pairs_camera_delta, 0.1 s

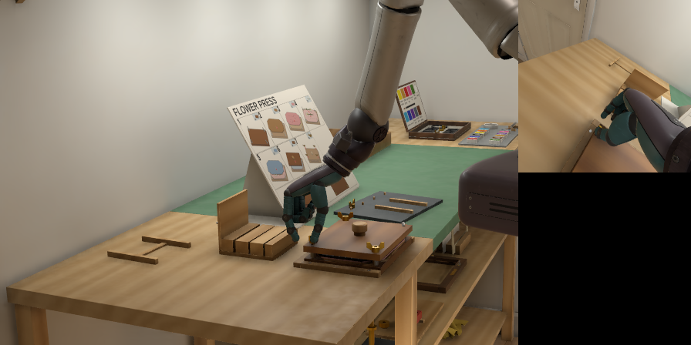R 83 116 1500, -3 100 -3, -96 -2 28, 11, tips 14 27 125, 15 61 125, 7 43 75, -10 40 66, -22 39 59. Base. Camera 505, -4 -98 -22

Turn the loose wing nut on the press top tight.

position x=-12 y=-3 z=+10 rotation rx=-0.1 ry=+2.0 rz=+1.3 grip=-11 thumb thumb_x=+1 thumb_y=+5 thumb_z=-1 index index_x=+0 index_y=+0 index_z=+0 middle middle_x=+0 middle_y=+0 middle_z=+0 ring ring_x=+0 ring_y=+0 ring_z=+0 little little_x=+0 little_y=+0 little_z=+0 | base forward=+0 left=+0 turn_left=+0.0
